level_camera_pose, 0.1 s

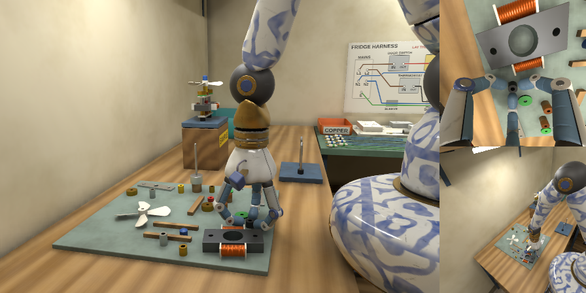R 51 277 533, 0 100 0, -66 0 75, 21, tips 0 -19 133, 16 9 132, -16 9 133. Base. Camera 290, 0 24 97, 100 1 0
R513569383500600500434500575021t500500500i500500500m500500500 B500500500

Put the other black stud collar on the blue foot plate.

R513570383500600500434500575021
